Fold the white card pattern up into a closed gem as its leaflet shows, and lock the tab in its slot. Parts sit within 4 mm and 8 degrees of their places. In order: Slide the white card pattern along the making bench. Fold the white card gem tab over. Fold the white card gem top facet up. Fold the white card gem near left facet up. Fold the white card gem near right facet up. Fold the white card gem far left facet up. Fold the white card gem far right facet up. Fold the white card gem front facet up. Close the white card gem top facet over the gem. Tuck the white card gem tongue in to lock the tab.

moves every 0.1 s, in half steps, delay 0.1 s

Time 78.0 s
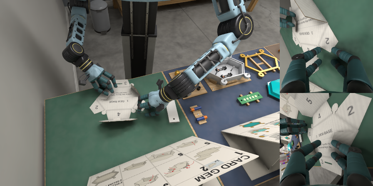C555 R471654366564568465431571512024t519480631i519520631m481520631r481480631e430604461 L509655341443582501582557498024t519520631i519480631m481480631r481520631e593589391

hold
L492502502
hold
L495500503
L495498503t501498500
L495496503
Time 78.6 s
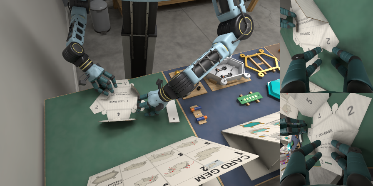C555 R471654366564568465431571512024t519480631i519520631m481520631r481480631e430604461 L508655341443582501582557497026t518522631i519480631m481480631r481521631e592589391

L495492503t501497500
Ri500521502 L495488503
L493484504t501495499
L491482505
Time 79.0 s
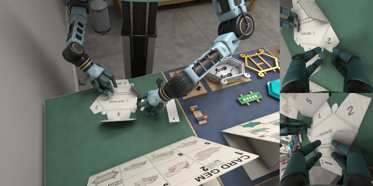C555 R471654366564568465431571512024t519480631i519520631m481520631r481480631e430604461 L508653341443582501582557497027t518523632i519480631m481480631r481521631e593589391

Ri500521503 L490480506t501494499
L486480508
L484480509t500494499
Rm500515503 L483482510
